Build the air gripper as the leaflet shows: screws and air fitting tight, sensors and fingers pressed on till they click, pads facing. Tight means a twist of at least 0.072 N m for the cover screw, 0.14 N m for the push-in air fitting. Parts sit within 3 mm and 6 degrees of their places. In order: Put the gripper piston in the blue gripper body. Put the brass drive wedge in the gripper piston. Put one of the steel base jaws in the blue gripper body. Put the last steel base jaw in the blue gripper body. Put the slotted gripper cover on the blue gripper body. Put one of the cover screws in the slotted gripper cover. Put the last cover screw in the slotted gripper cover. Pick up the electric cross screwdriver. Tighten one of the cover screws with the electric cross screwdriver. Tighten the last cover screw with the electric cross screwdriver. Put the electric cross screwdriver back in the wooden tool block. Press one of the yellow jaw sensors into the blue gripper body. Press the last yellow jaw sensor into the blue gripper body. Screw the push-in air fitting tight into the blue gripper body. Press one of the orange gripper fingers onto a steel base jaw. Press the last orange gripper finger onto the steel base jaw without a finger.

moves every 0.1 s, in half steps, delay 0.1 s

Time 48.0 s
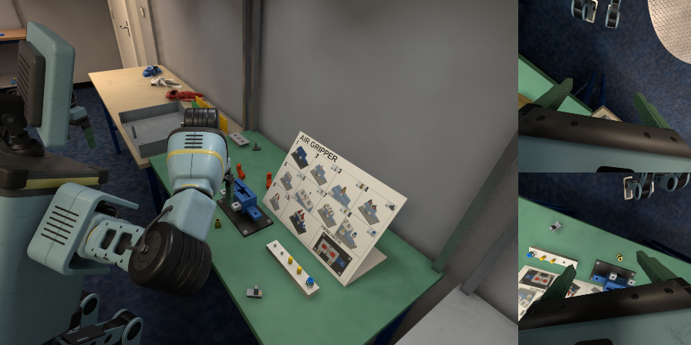C536 R469624392500600501408500540110e467592318 L348626462500600500408500538110e288607493

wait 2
R500502500e503498499 L500502500e498498499
Re503494499 Le496496500
Re503490497 Le496494500
Re503488497 Le494492499
Re504484495 Le492488498
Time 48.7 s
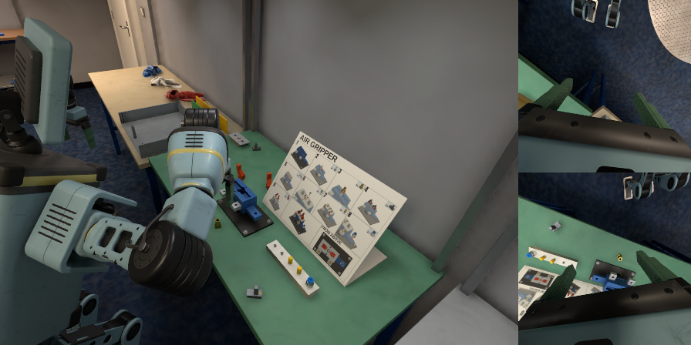C536 R469625392500600501408500539110e468591317 L348627462500600500408500538110e287607493

R500502500e506482496 Le492488498
Re507478494 L500502500e490486498
Re507476494 Le488484497
Re505472494 Le488482497
Re504472495 Le489480495
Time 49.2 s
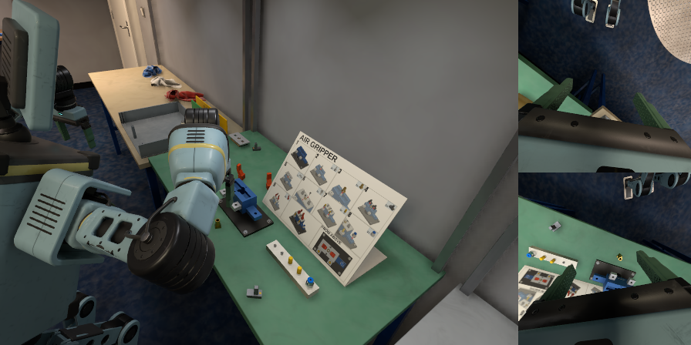C536 R470625392500600501408500540110e469586316 L348627462500600500408500538110e285603493

Re504472495 Le489480495
Re506474496 Le488482492
R501500498e506472496 L502500501e488480492
Re506470496 Le487476490
R498500499e508472497 L500500500e487478490
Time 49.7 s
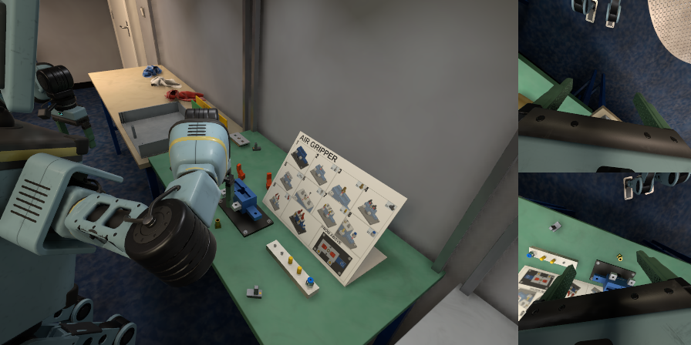C536 R470625392500600501408500540110e470578315 L348627462500600500408500538110e282597491

Re507478499 Le487480490
R500498500e505484498 Le491484491
Re503488499 L500498500e494488493
Le495490496
hold
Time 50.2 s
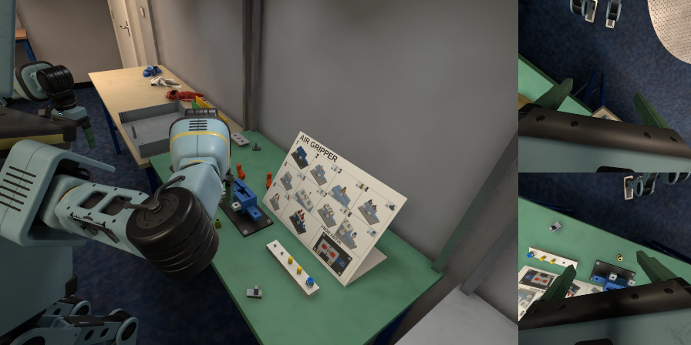C536 R470625392500600500408500539110e472572314 L348627462500600500408500538110e279592488

hold
hold
B501499496
B505495486
B510490473
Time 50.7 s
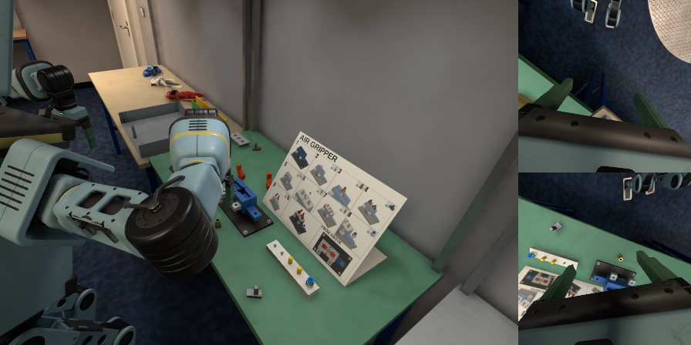C536 R470625391501600500408500540110e472572314 L349627462500600500408500539110e280592489

B515486459
B519481448
B522478438
B524475431
B525473426
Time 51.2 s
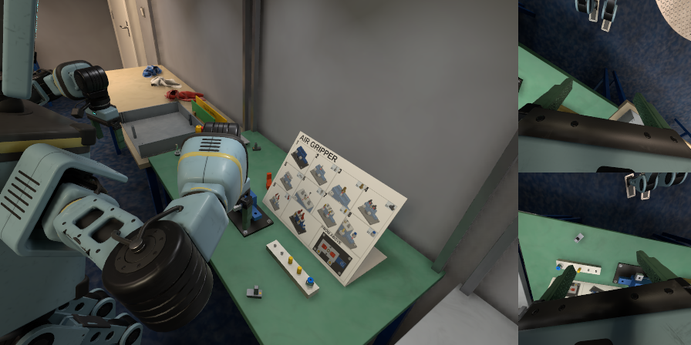C536 R484625372501600500417500556110e472572298 L378627463500600500417500555110e310592501

B525472425
R501500498 B525473425
B524474429
B522477435
B519480444
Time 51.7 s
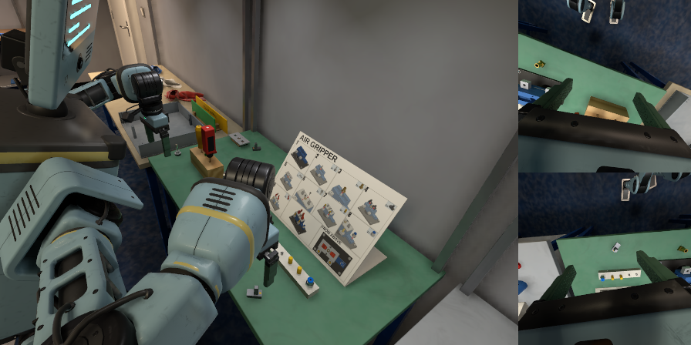C536 R498625338501600500436500577110e466572270 L421627455500600500435500576110e367592510

B516484454
B512488466
B507493480
hold
hold
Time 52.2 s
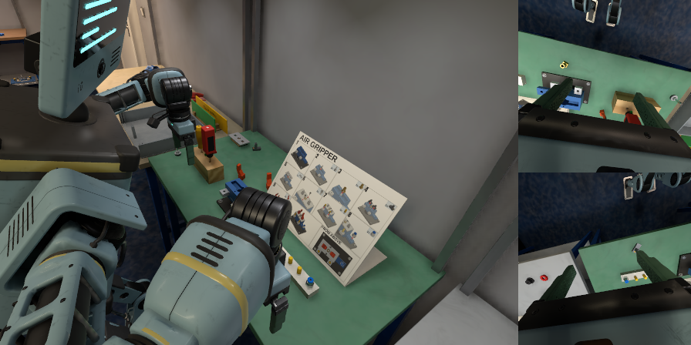C536 R502625321501600500446500584110e460572255 L441627447500600500445500584110e398592508

hold
hold
hold
hold
hold
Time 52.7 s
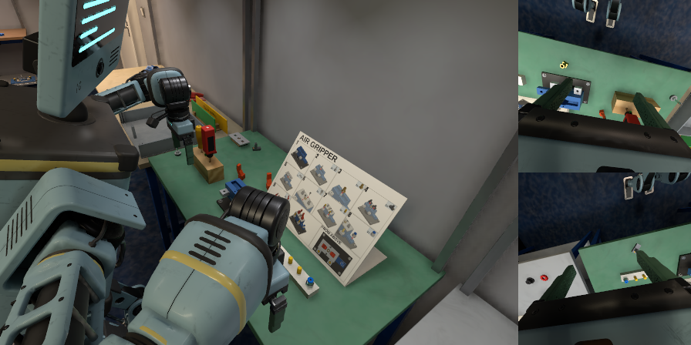C536 R501625321501600500446500584110e460572256 L440626447500600500445500584110e398592508

L495492511e486482507
L490486526500500500488e465466515
L479492556e431462526
L469506582500500500487e405484535
L461520599e396514534
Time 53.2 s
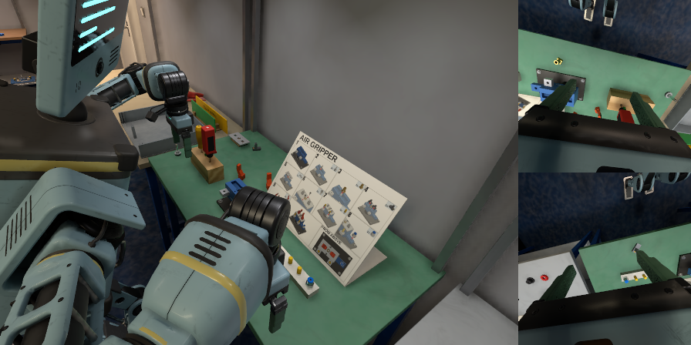C536 R501625321501600500446500584110e460572255 L437625456500600500445500584091e390586511

L461528605500500500490e393526528
L462532606
L461536603500500500490
L461538603
L461542603502500501490
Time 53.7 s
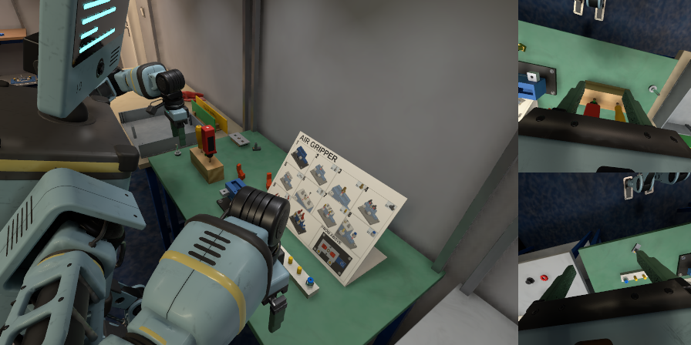C536 R501625321501600500446500584110e460572255 L427633484500600499445501584068e362592518

L462544601
L463546600500502500490
L463548600
L464550598503500499491
L465552596
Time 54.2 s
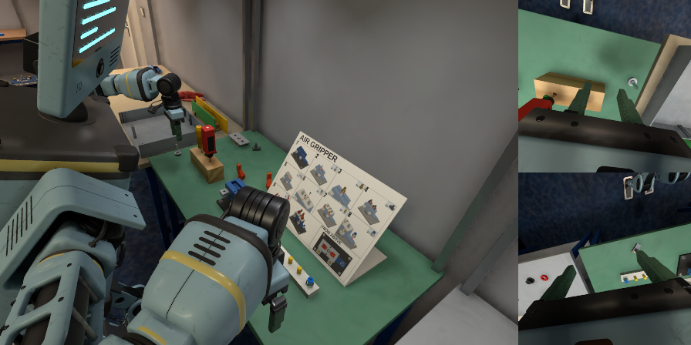C536 R501624321501600500446500584110e460572255 L417646511500600499446501584041e342597516

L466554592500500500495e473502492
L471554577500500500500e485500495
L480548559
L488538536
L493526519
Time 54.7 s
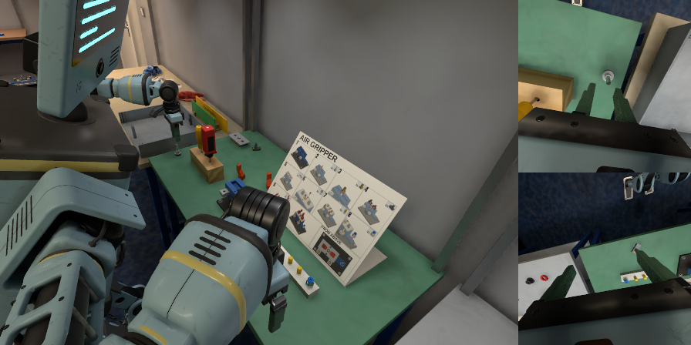C536 R501625321501600500446500584110e460572255 L409660532500600499446501584034e335598515

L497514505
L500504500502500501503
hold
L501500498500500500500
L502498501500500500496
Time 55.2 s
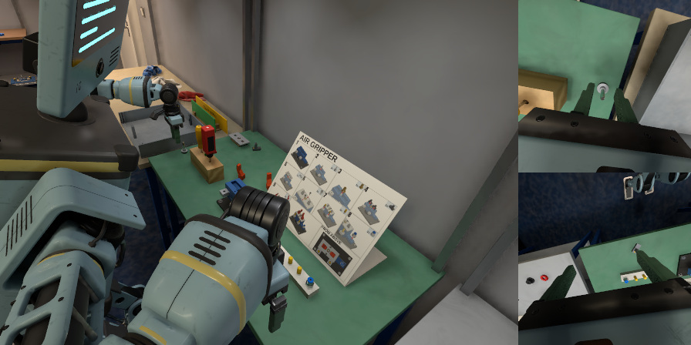C536 R501624321501600500446500584110e460572255 L409662533500600500446500584037e335599515

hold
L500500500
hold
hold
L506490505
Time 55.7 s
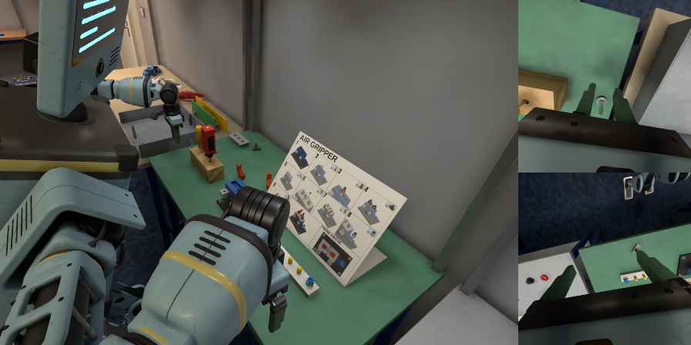C536 R501625321501600500446500584110e460572255 L409662533500600500446500584033e335599515

L517482512
L536482527
L551490543
L556502546
L548510540
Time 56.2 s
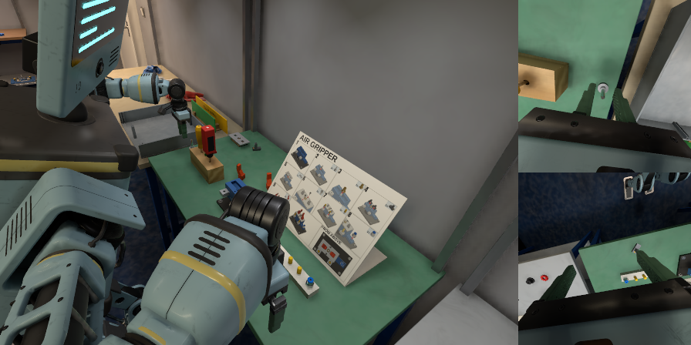C536 R501624321501600500446500584110e460572255 L417659540500600500446500584033e342600516

L530514525501500498500
L514514513
L505510504
L502504501500500500500
hold
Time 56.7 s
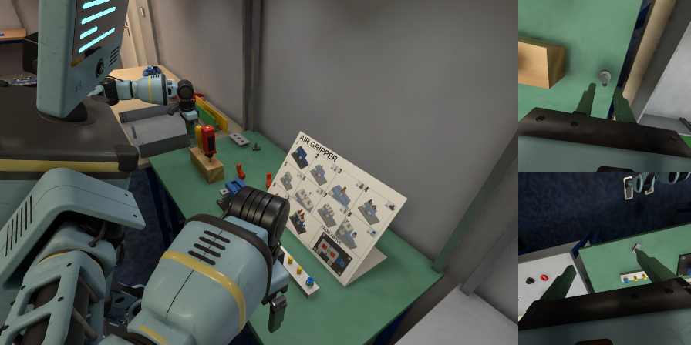C536 R501624321501600500446500584110e460572255 L423662545500600500446500584033e351602518

hold
L498512499
L496524498
L498534499
L500538500
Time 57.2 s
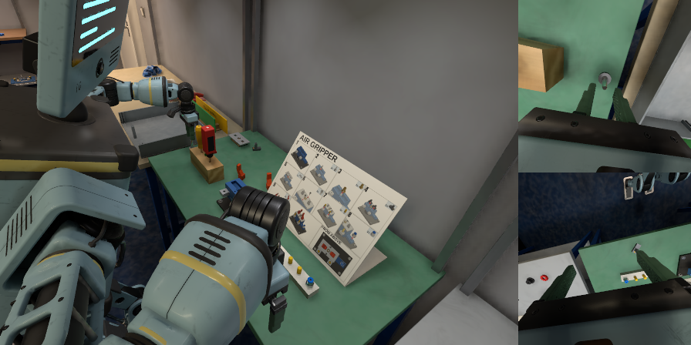C536 R501625321501600500446500584110e460572255 L422666544500600500446500584033e351602517

L500532500
L500520500
L500508500
hold
hold
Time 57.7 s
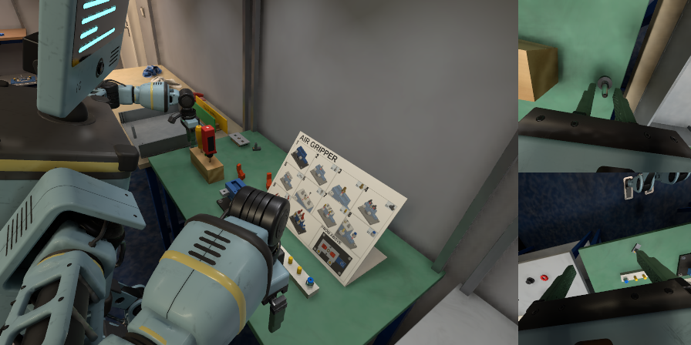C536 R501624321501600500446500584110e460572255 L423671544500600500446500584033e352605517

L500500500500500500468
hold
hold
hold
hold
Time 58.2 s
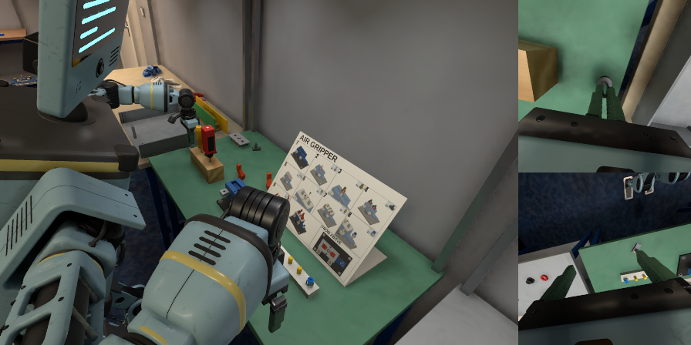C536 R501624321501600500446500584110e460572255 L423671544500600500446500584009e352605517

hold
L500482500e499488502
L505462498e499482502
L521434492e512478503
L541416482
L566414471
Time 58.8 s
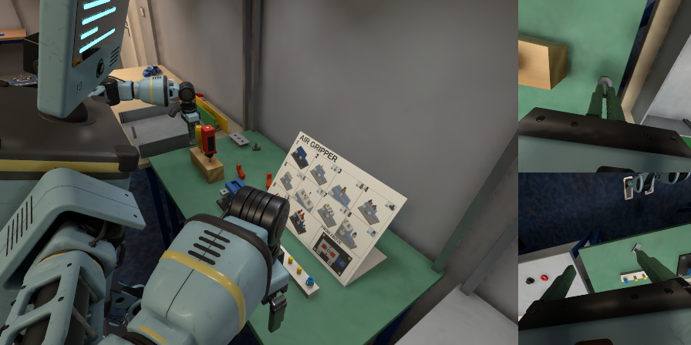C536 R501624321501600500446500584110e460572255 L426661543500600500446500584009e352602518

L584426461
L594440453
L598452446
L597462437e590482486
L596466430e588480481
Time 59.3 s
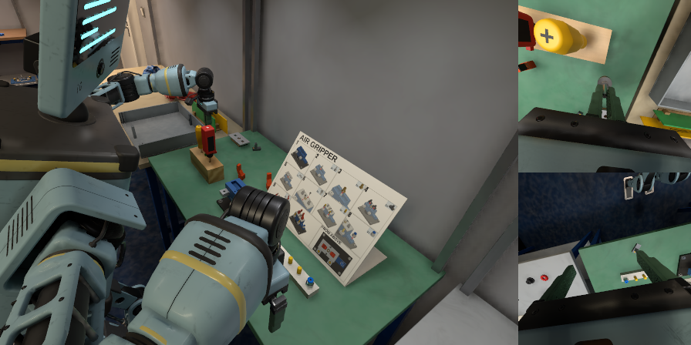C536 R501624321501600500446500584110e460572256 L449644531500600500446500584009e371597517

L590472423e583484477
L585480416e581490473
L579484409e576492469
L573488404e575492466
L565490398
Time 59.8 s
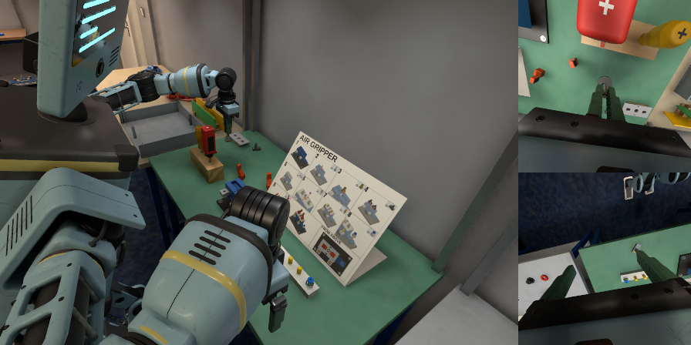C536 R501624321501600500446500584110e460572255 L472638508500600500446500584009e394593510

L556496392
L547498387
L538502383
L530506382e549498461
L524508381e547498460
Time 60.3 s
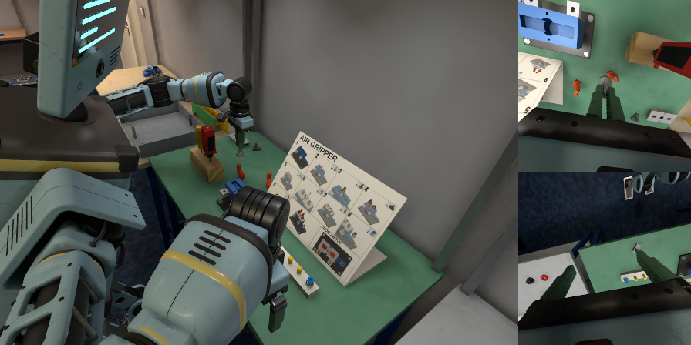C536 R501624321501600500446500584110e460572255 L485637478500600500446500584009e411593500

L515512381e545504459
L508518383e541510459
L503520398e535510461
L499524416e528512469
L498524446
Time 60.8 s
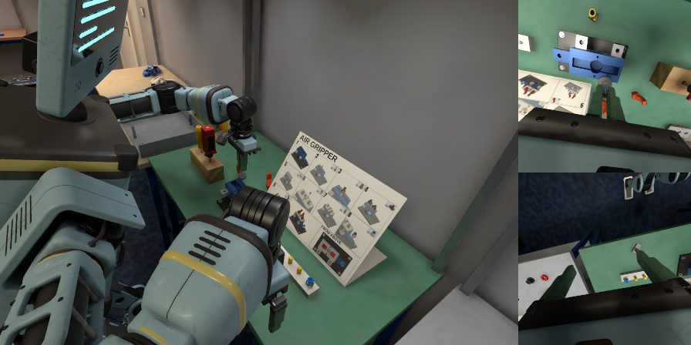C536 R501624321501600500446500584110e460572255 L488642448500600500446500584009e422594489

L498520471
L499510488
hold
hold
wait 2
L499510502
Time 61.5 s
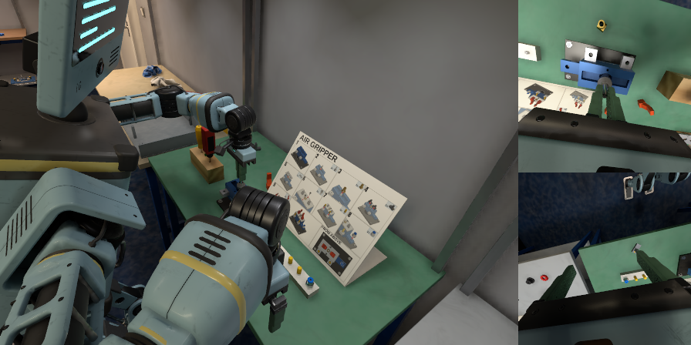C536 R501624321501600500446500584110e460572255 L488645442501600500446500584009e424596486

L497518501
L497518501
L500514500
hold
hold
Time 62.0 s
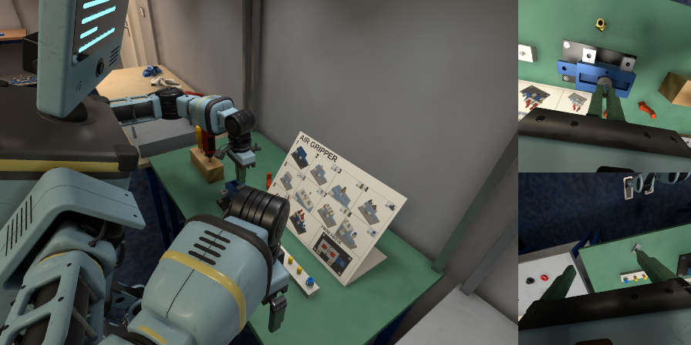C536 R501624321501600500446500584110e460572255 L487649442500600500446500584009e424598486

hold
L500508500
L500518500
L500528500
L502530501
L500526500
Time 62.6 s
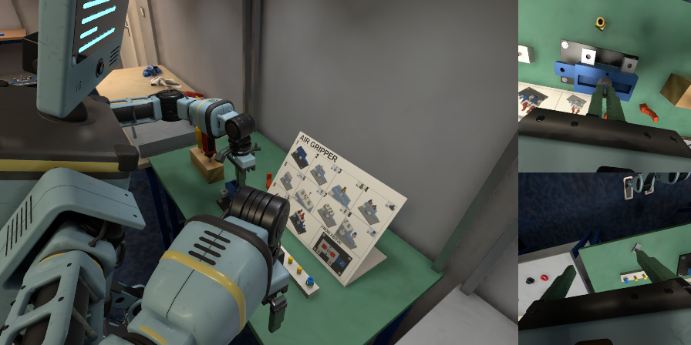C536 R501624321501600500446500584110e460572255 L487652442500600500446500584009e424600486

L500516500
hold
hold
L499502502500500500523
hold
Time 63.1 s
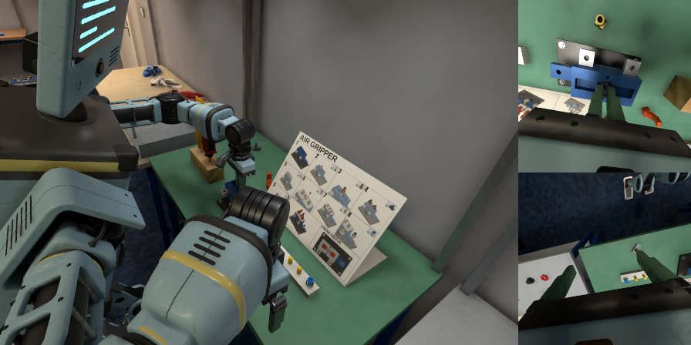C536 R501624321501600500446500584110e460572255 L487656442501600500446500584009e424603486

L500502500
hold
hold
hold
L500484500
L500464500
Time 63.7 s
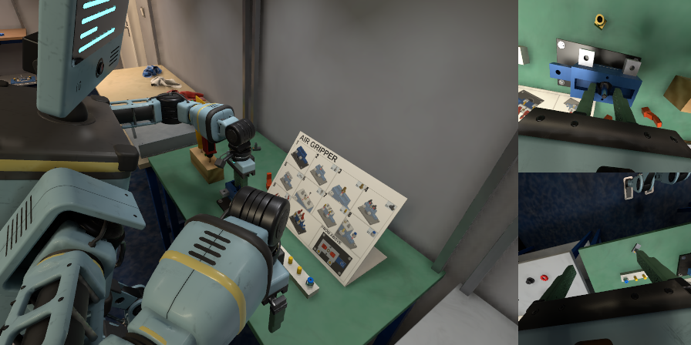C536 R501624321501600500446500584110e460572255 L487656442501600500446500584032e424603486

L496436494
L486428483499500502505e503458499
L467474456
L449536435502500501500
L441574427
